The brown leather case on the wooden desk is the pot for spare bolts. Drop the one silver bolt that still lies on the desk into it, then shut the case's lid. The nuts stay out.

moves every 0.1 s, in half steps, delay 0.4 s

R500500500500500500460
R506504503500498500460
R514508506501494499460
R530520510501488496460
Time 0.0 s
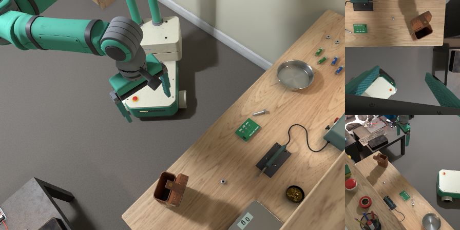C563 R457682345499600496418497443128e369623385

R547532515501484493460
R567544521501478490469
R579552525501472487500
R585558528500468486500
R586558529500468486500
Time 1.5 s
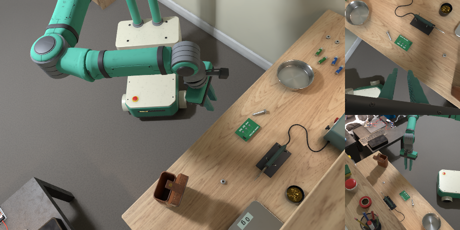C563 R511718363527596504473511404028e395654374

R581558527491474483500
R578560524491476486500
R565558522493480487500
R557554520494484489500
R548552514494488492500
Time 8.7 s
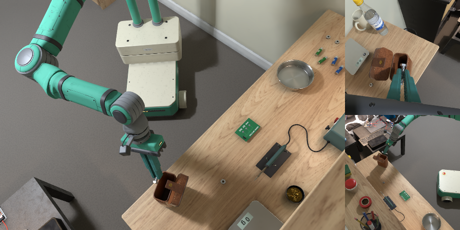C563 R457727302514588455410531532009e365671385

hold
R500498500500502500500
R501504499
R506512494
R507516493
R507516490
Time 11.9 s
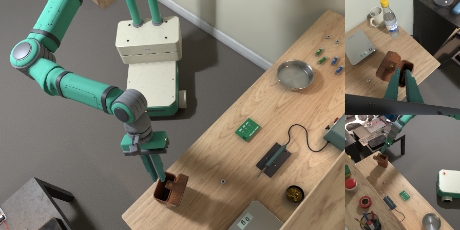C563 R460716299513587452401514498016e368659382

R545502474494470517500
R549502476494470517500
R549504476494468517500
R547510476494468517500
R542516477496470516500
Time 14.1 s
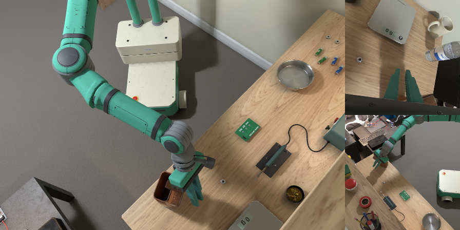C563 R488741284514587452446466423016e402663375

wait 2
R494488503
R486476506
R476460507
R470450510
R463450514
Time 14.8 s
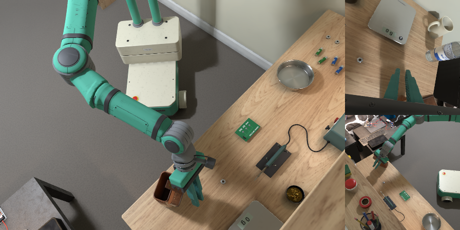C563 R489741284514587452446466423016e401662375

R459452516
R453460516
R449466517
R444474520
R442484521
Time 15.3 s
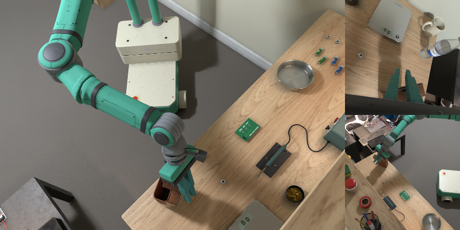C563 R481729287514587452446466423016e390655375

R444498520
R449510517
R465518513
R482520507
R492518503
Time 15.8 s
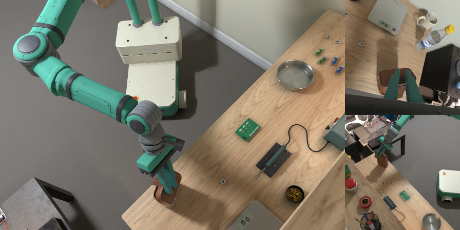C563 R466722292514587452446466423016e373651380

R494518503
R497516500
hold
hold
R497500500
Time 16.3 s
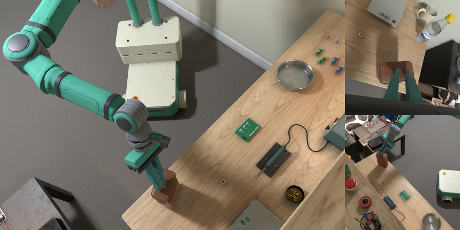C563 R459726295514587452446466423015e368653382

R497488500500500503540
R499464504499500501540
R499442513500500500540
R493428524500500500535
R490424535
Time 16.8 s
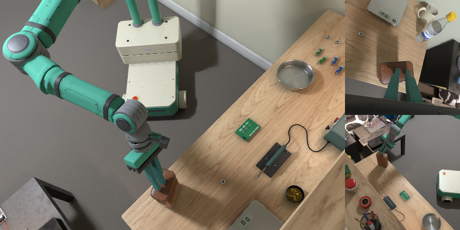C563 R458726295514587452446466423016e368653382

R489430537
R492442531
R494460523
R496474513
R500488506
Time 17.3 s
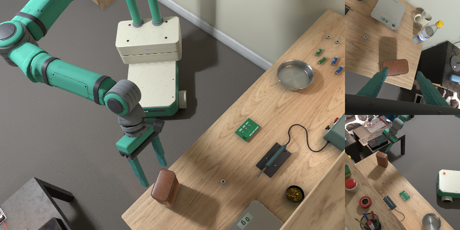C563 R456707302514586451446465423080e362641384

hold
hold
hold
hold
hold
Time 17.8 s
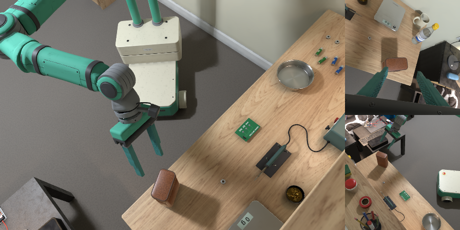C563 R456700306514587452446466423080e360637386

hold
hold
hold
hold
hold
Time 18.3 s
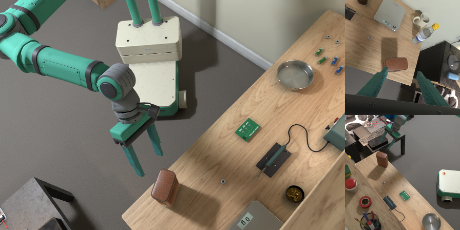C563 R456700306513587452446466423080e361637386

hold
hold
hold
hold
hold
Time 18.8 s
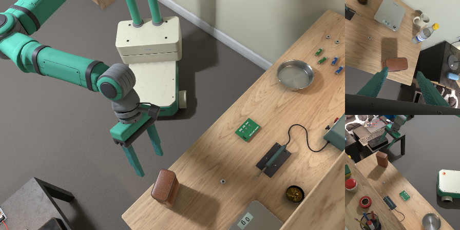C563 R456700306513587452446466423080e361637386

done
